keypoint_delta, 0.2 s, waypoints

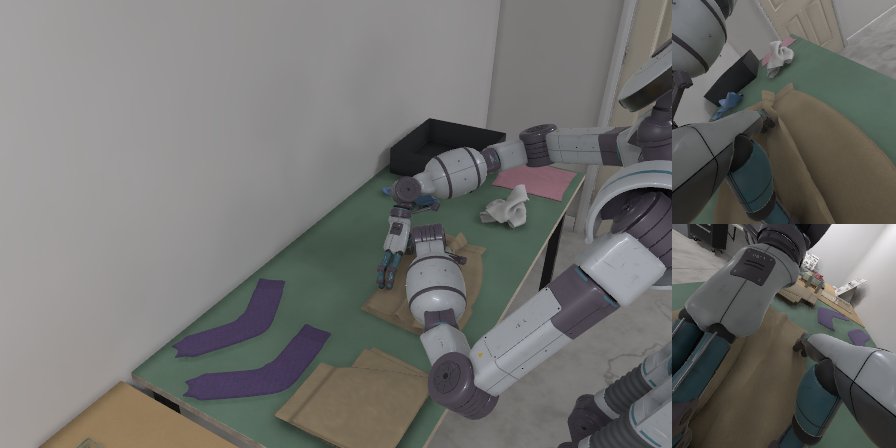R 174 1086 1481, 7 100 -4, -46 -1 -89, 119, tips 21 -45 129, 30 160 131, 6 161 131. L 273 1084 1427, -8 100 4, -38 0 -92, 119, tips 21 45 130, 30 -160 131, 6 -160 131. Base. Camera 1905, -1 52 85, 100 2 0

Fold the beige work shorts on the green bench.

R500506500500499500500499500t500501500i500500500m500500501 L500502499500501501500501500t500500500i501501501m500500500 B500500500
